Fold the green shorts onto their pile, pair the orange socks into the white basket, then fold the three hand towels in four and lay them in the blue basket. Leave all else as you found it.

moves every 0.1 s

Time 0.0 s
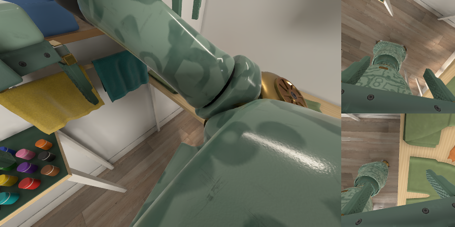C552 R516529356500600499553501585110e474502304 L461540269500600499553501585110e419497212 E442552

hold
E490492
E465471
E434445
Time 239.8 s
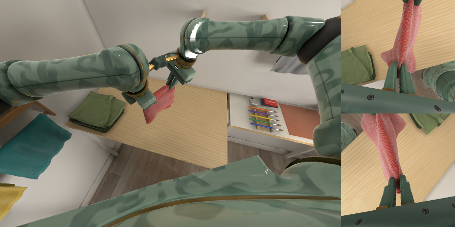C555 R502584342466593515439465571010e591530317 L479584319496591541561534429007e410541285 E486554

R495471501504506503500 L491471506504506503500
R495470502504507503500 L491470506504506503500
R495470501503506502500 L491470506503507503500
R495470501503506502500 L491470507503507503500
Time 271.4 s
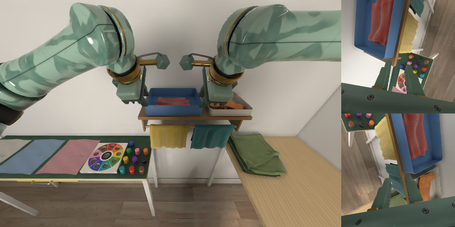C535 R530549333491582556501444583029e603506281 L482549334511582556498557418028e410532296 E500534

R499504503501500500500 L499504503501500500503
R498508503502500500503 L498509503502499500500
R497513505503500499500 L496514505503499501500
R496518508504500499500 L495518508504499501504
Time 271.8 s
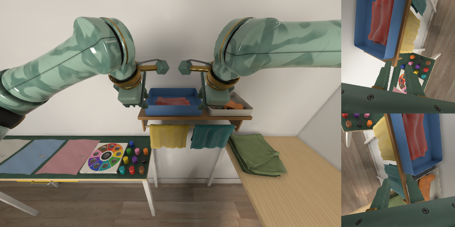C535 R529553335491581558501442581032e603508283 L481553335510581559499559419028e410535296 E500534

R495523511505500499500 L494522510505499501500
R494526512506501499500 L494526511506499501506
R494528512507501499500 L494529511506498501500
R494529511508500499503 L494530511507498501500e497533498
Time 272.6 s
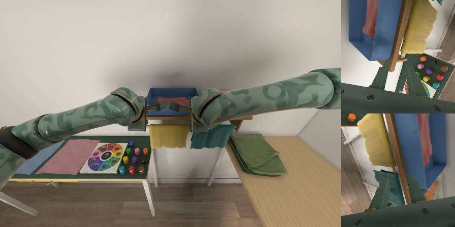C535 R525577344495567574500426567035e597522293 L478577344505567574501574433034e407560294 E500534

R499526505512501499500 L500527504512499501500
R499525504512501500500 L500526505513499501500
R499525503512501500500 L501526505513499501500
R499525503512501499500 L501525504512499501500
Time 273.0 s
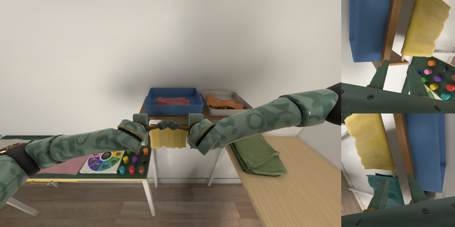C535 R525587346497554584501416554038e593532298 L478587346503554584501584446038e406571290 E500534

R498524504513500499500 L501524503512499501500
R499524504513501500504e490529507 L501524503513499501504
R500523504512501500500e487526506 L501522505513499501500
R500523505512501500500 L500522506513499501500
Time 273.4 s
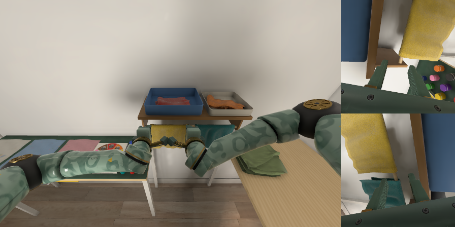C535 R524599348499536593500407536042e588544301 L479599348501536593500593464042e407579287 E500534

R500521507512501500500 L500521507512499501500
R500520510512500500500 L500520510512500501500
R500518514511500499500 L500518514512500500500
R499516517510500500500 L500516516511500500500
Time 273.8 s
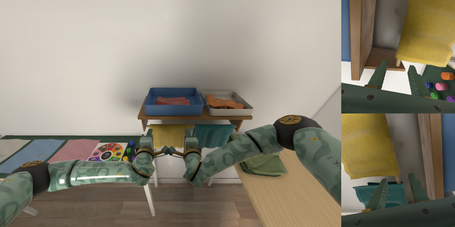C535 R524608353500518598500402518042e583556302 L479608353500519598500598481042e409584286 E500534

R499514517509500500500e494522497 L500513516509501500500e509501503
R500511515508499500500e495519497 L500510516507501500500
R501507511505499500500e498514497 L500507512506500500500
R500505508503500500500 L500505507504500500500
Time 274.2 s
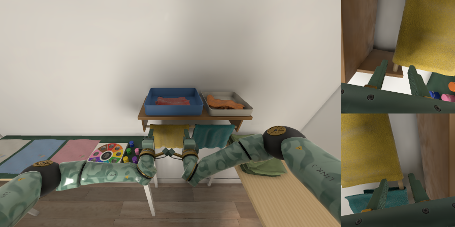C535 R524613360500507600500400507042e581564301 L479614360500507600500600493042e413586287 E500534

R500502504502500500500 L500502504
hold
hold
hold
hold
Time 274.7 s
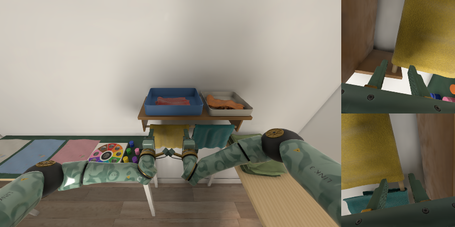C535 R524614361500505600500400505042e580566301 L479614361500505600500600495042e414586287 E500534

R500500502 L500500501
R500500504500500500497 L500500503
R501499506500500500497 L501499506
R501499508 L501499508500500500496
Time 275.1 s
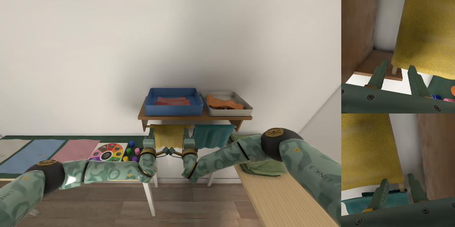C535 R525614363500505600500400505039e580565301 L479614363500505600500600495042e414586288 E500534

R501500510 L500500510
R500500511500500500497 L500500511
R500500512 L500500513
R501500513e498501500 L501499513
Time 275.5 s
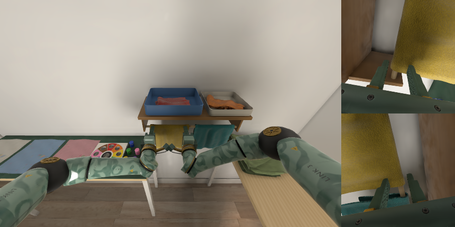C535 R525614368500505600500400505036e578564301 L479615368500505600500600495038e416585289 E500534

R501500514e500505499 L501500513
R501500514e500505499 L500501513
R500500513e498504500 L499500513
R499499512 L500499512
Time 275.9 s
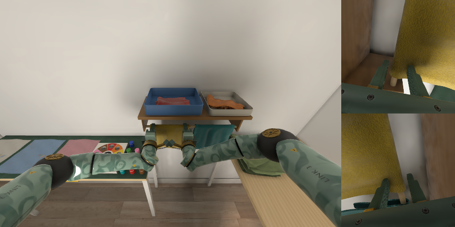C535 R525615374500505600500400505036e578566301 L479615374500505600500600495038e419583291 E500534

R500500510 L500500510
R500500508 L500500508
R500500506 L500500506
R500499504 L500500504
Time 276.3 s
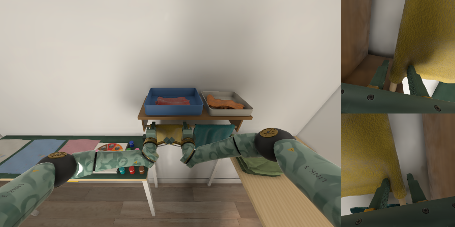C535 R525615378500505600500400505036e576566301 L479615378500505600500600495038e421582292 E500534

hold
L500499500
hold
L500499500
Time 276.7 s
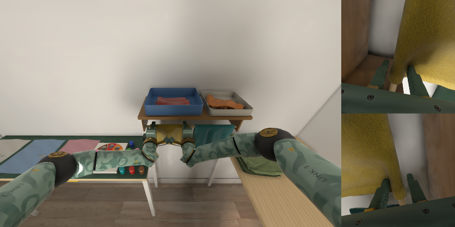C535 R525615378500505600500400505036e576566301 L479615378500505600500600495038e421582292 E500534

R500500500
hold
hold
hold
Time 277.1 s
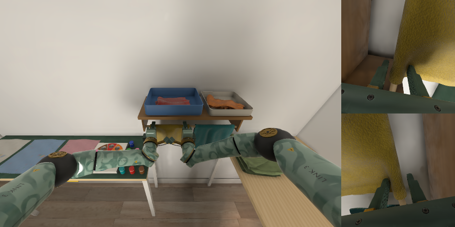C535 R525615378500505600500400505036e576566301 L479615378500505600500600495038e421582292 E500534

R500499500500500500497 L500500499500500500497
hold
R500499499500500500497 L500499500500500500497
L500499500
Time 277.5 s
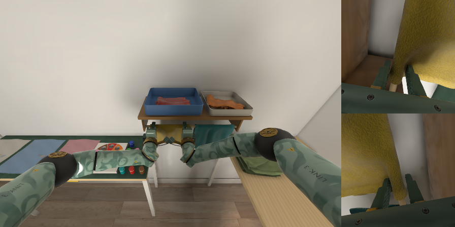C535 R525615378500505600500400505031e576566301 L479615378500506600500600494032e421582292 E500534

R500499500500500500497 L500499500500500500497
R500500500
R500499499500500500497 L500499499501500500497
R500499499
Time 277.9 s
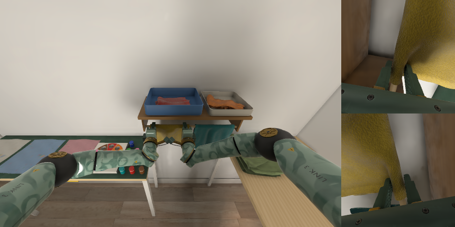C535 R525615378500506600500400506025e576566301 L479615378500505600500600495026e421582292 E500534

R500499500501500500497 L500500499500500500497
hold
R500498499500500500497 L500500499500500500497
hold
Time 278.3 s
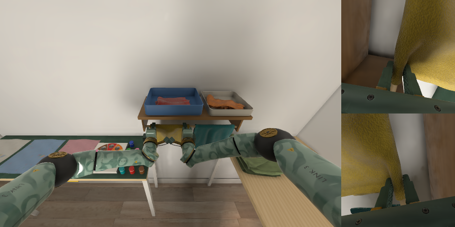C535 R525615378500506600500400506021e576566301 L479615378500505600500600495021e421582292 E500534

R500498500501500500497 L500500499500500500497
hold
R500497500501500500497 L500500499500500500497
hold
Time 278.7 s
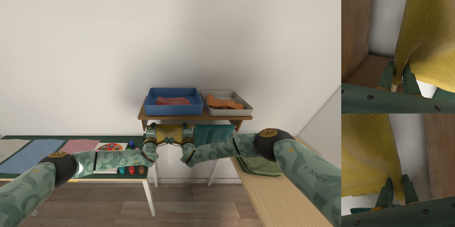C535 R525615378500505600500400505020e576566301 L479615378500505600500600495019e421582292 E500534

hold
hold
hold
hold
R500498498 L500500498
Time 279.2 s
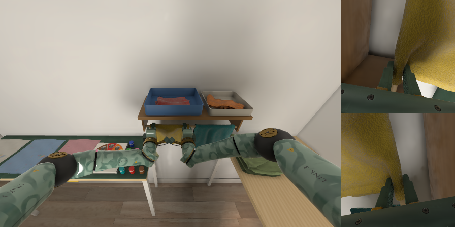C535 R525615378500505600500400505020e576566301 L479615378500505600500600495019e421582292 E500534

R500498497 L500500497
R500497495 L500500495
R500497494 L500500494
R500497494 L500500493e499498500
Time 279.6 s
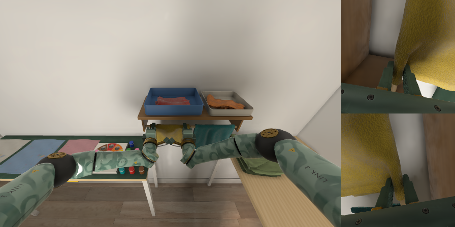C535 R525615377500505600500400505020e577566300 L479615377500505600500600495019e420583291 E500534

R500498494 L500500493
R500498493 L500500494
R499498493 L500500493
R499498493500500500500 L500500493
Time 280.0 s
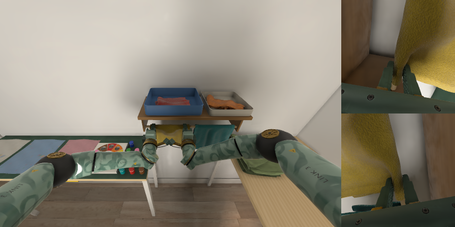C535 R525615376500505600500400505020e577567300 L479615376500505600500600495020e420582291 E500534

R499498493 L500500493
R499497493 L500500493
R499497494501500500497 L500500493
R500498495 L500500494499500500497
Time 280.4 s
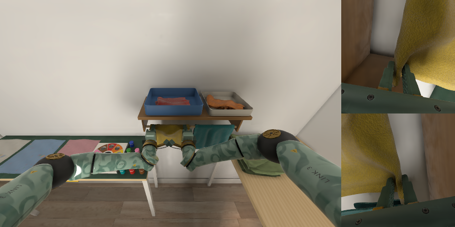C535 R525615374500505600500400505017e578567301 L479615374500505600500600495017e419583292 E500534

R501499497501500500497 L500500496499500500497
R501500497 L500500497
R500500497500500500497e499498501 L500500497500500500497
R500500496 L500499496
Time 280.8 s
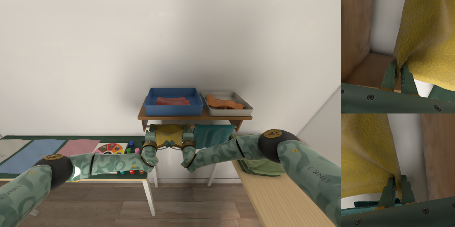C535 R525614373500505600500400505013e579566301 L479615372500506600500600494012e418583291 E500534

R499500496500500500497 L500499496501500500497
R500501496 L500499497
R500500496 L500499497500500500497
hold
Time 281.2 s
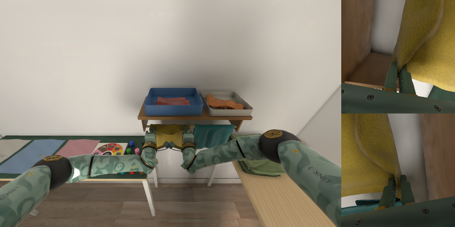C535 R525615371500505600500400505012e579567301 L479615371500505600500600495006e418584290 E500534

R500500499500500500497
hold
hold
R500499499
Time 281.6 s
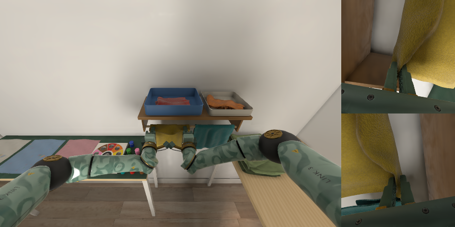C535 R525615371500505600500400505011e579567300 L479615371500505600500600495006e418584290 E500534

hold
hold
hold
hold
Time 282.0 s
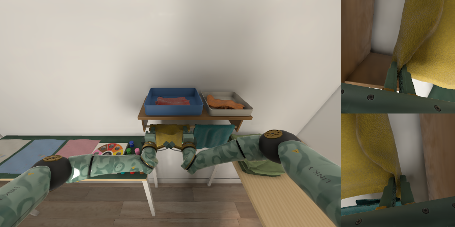C535 R525615371500505600500400505011e579567300 L479615371500505600500600495006e418584290 E500534

hold
R500499496499500500495 L500499496499500500500
R500499492498500500500 L500499491498500500500
R500498487497500500500 L500498486497500500500
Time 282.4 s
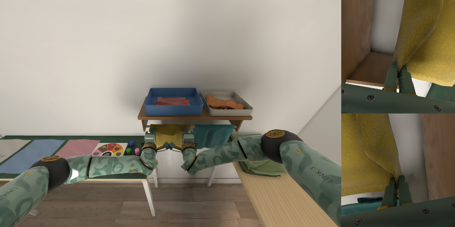C535 R525614369500507600500400507006e580566300 L479614369500507600500600493006e417584290 E500534

R500497483495500500500 L500497483495500500500
R501497479494501500500e510495499 L500497479494500500500e491498497
R500497476494501500500e509494499 L500497476494499500500
R500496475493500500490e511496498 L500496475493500500500
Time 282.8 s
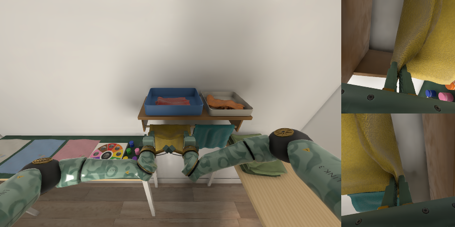C535 R525613360500516599500401516005e584565300 L479613359500516599500599484006e413584288 E500534

R500495475492500500500e512497497 L500496475492500500500
R501496476492500500500e510498497 L500496477492500500500
R500496478492501500500e508497498 L500495479492500500500
R501496480491501500500 L501496481491500500500
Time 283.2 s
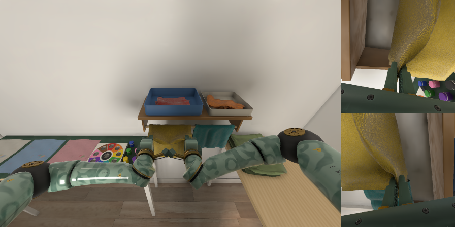C535 R525612350500528596500404528005e589564299 L479611349501528596500596472006e409584286 E500534

R501495481491502501500 L501495483491501501500
R502495481491502501500 L502495484491501501500
R503495481491502500500 L502495484491501500500
R503495482491502500500 L503495484491502500500
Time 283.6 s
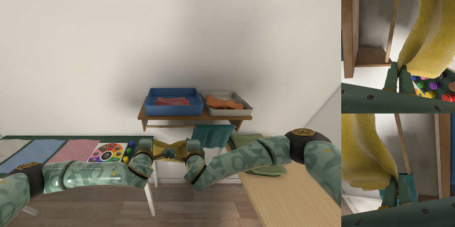C535 R526609341502541591502409541005e592563297 L480610342502541591498591459006e407584285 E500534

R504495482491502500500e506496499 L503494484491502500500
R504495483490502501500e505493500 L504494485490501501500
R505495484490502501500e505493499 L504494486490501501500e503497504
R505494485491502500500 L505494487491502500500e503495504
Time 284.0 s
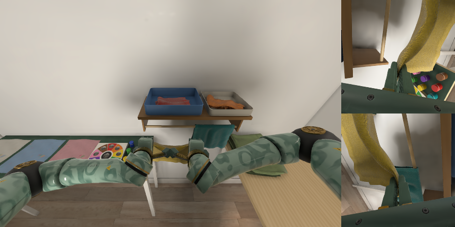C535 R527607335504552585504415552005e595561297 L481607336504553585496585447006e407583286 E500534

R505494485491502500500 L506494488491501500500e504496505
R506494486491502500500 L505494489491501500500e506498505
R507493488491502500500 L506493490491501500500e506497505
R507494489491502501500 L506494492491502500500
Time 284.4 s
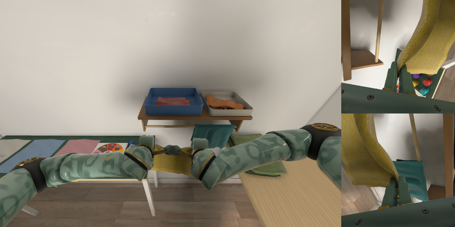C535 R530605329506563577505422563005e597558296 L484605332506563577495577437006e409582288 E500534

R505494490491501501500 L506494494492502500500
R504495492493501500500 L504494495493501501500
R504495494494501500500 L504495496494501501500
R504496496496501500500 L503496498496500500500
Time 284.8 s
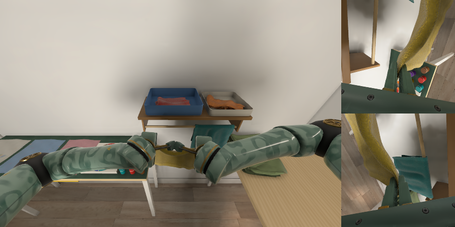C535 R532602325506572570507430571005e599554296 L486602329507572569493570429006e412580290 E500534

R503497498497501500500 L502497499497500500500
hold
R500500499499500500500
R500500499
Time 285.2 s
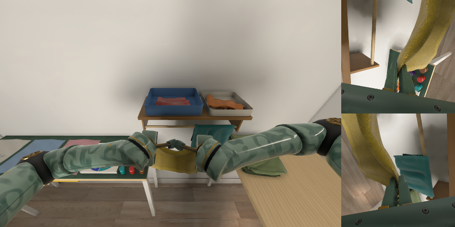C535 R533602325507573568507432573005e600553296 L486602329507573568493568427006e413579291 E500534

hold
hold
hold
hold
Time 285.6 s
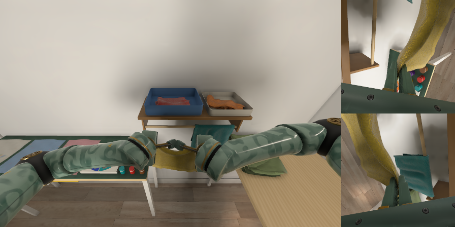C535 R533602325507573568507432573005e600553296 L486602329507573568493568427006e412579291 E500534

hold
hold
hold
hold
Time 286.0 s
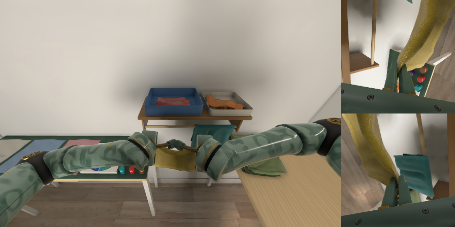C535 R533602325507573568507432573005e600553296 L486602329507573568493568427006e412579291 E500534

hold
hold
hold
hold
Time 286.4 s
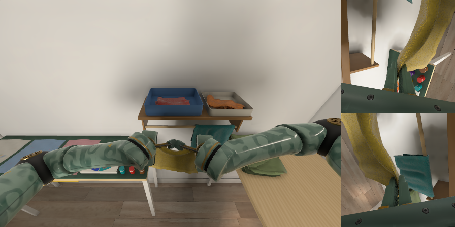C535 R533602325507573568507432573005e600553296 L486602329507573568493568427006e412579291 E500534

hold
hold
hold
hold
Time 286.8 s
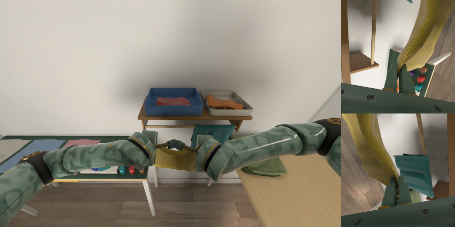C535 R533602325507573568507432573005e600553296 L486602329507573568493568427006e412579291 E500534

hold
hold
hold
hold
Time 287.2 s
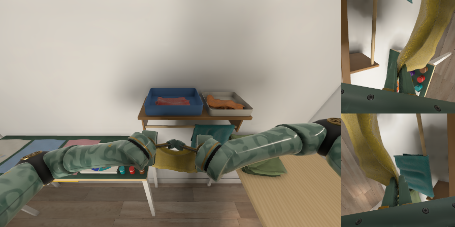C535 R533602325507573568507432573005e600553296 L486602329507573568493568427006e412579291 E500534

hold
hold
hold
hold
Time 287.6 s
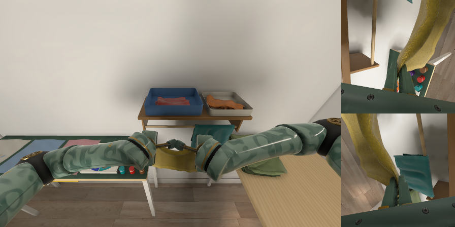C535 R533602325507573568507432573005e600553296 L486602329507573568493568427006e412579291 E500534

hold
hold
hold
hold
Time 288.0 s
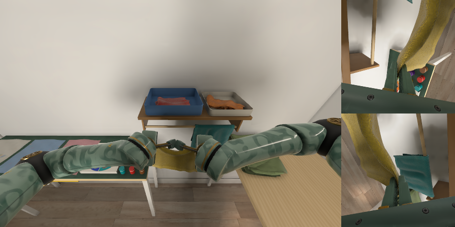C535 R533602325507573568507432573005e600553296 L486602329507573568493568427006e412579291 E500534

hold
hold
hold
hold
hold
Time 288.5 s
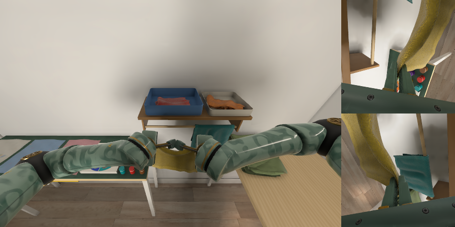C535 R533602325507573568507432573005e600553296 L486602329507573568493568427006e412579291 E500534

hold
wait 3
B500500498
B501498492
B502496482
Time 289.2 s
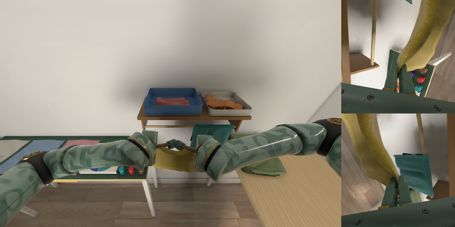C535 R533602325507573568507432573005e600553296 L486602329507573568493568427006e413579291 E500534

B502493472
B503491463
B504489455
B505487448
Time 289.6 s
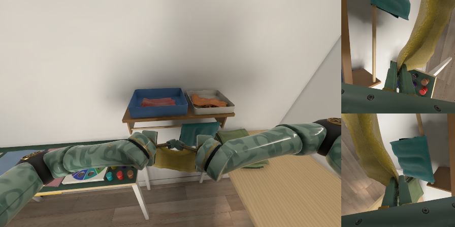C535 R533602325507573568507432573005e600553296 L486602329507573568493568427006e413579291 E500534

B505486441
B505485435
B506483429
B506482426
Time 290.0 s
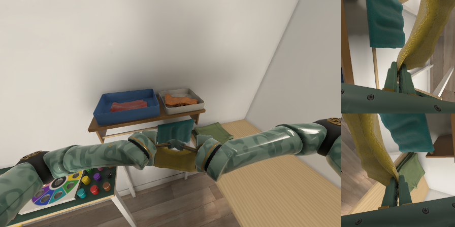C535 R533602325507573568507432573005e600553296 L486602329507573568493568427006e413579291 E500534

B506481422
B506480420
B507480419
B507481419
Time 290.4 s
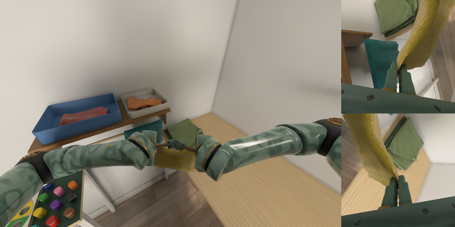C535 R533602325507573568507432573005e604553293 L486602329507573568493568427006e416579294 E500534

B506481421
B506481423
B506482427
B506483431
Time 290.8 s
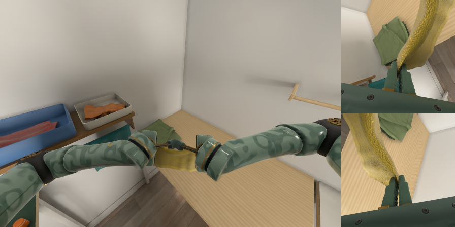C535 R533602325507573568507432573005e600553295 L486602329507573568493568427006e412579291 E500534

B505485437
B504487443
B504488451
B504490460
